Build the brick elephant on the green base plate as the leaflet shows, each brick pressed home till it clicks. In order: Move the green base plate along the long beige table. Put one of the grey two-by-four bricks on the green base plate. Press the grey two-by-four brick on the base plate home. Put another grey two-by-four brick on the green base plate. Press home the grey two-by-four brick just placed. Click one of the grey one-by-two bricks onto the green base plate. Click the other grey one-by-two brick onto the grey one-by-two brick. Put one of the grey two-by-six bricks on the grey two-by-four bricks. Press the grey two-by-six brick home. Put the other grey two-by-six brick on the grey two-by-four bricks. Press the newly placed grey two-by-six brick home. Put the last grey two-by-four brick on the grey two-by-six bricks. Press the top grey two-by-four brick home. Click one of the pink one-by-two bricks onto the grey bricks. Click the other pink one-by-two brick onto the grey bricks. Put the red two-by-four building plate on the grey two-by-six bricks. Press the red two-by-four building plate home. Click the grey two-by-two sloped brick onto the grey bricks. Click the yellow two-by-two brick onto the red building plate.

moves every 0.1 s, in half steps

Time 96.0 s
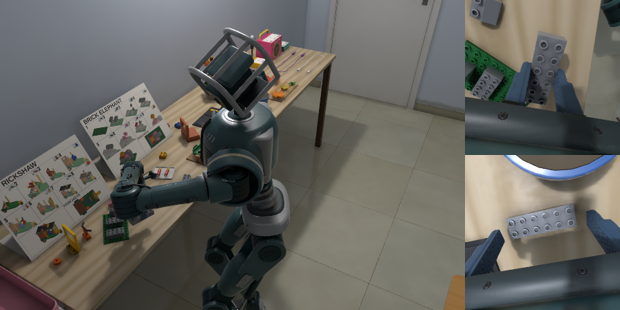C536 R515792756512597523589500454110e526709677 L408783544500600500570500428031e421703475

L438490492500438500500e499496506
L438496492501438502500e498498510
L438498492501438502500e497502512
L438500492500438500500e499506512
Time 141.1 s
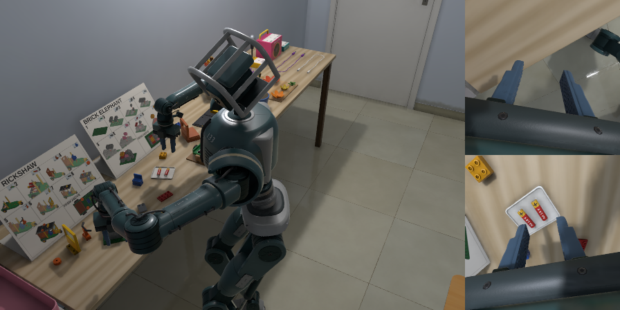C536 R427768631500600500590500456038e482706681 L398770499501600500597499525050e439698439

R534494552500540498500
R521496532502524500500
hold
R501500502
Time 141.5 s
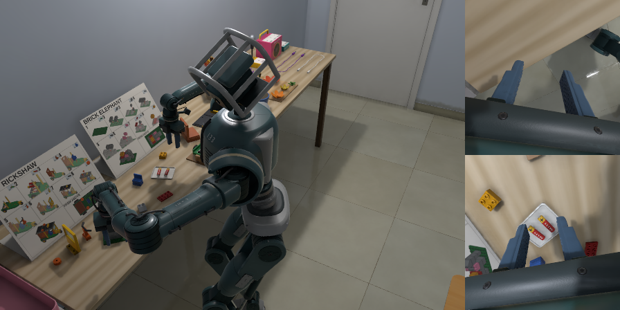C536 R432767638499600500579501439038e491702682 L398770499501600499597499525050e439698439

hold
hold
B499499502
B496497509
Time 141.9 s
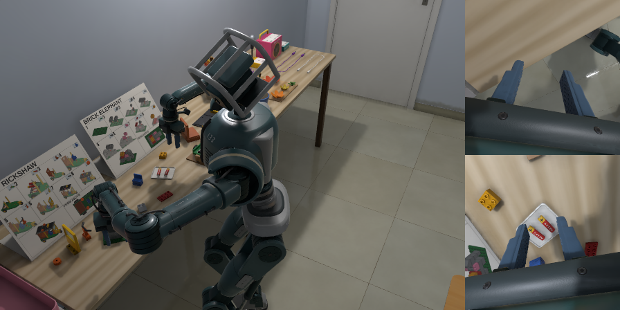C536 R431767638500600501580501440038e491702682 L399770498501600499597499526050e440698439

B492494520
B487490532
B483486542
B479483551
